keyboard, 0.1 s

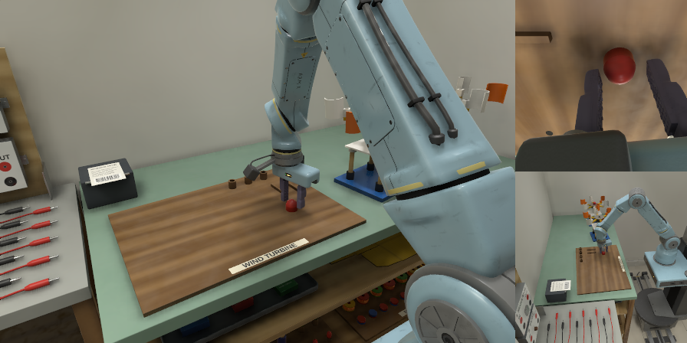R 56 380 684, 0 100 0, 69 0 -73, 37. Base. Camera 417, -1 42 91, 100 3 0

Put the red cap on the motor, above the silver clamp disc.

> d1 f4 s1
